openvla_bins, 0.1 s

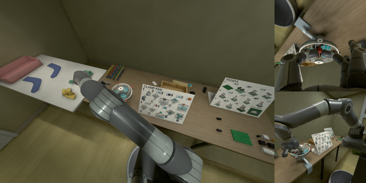R -257 14 840, 42 37 83, -44 -72 54, 8, tips 0 -18 157, 30 98 175, 0 13 160, -30 98 175. Base. Camera 850, 0 -61 -79

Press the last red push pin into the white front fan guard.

128 129 130 128 128 128 0 128 128 128 128 128 128 128 128 128 128 128 128 128 128 128
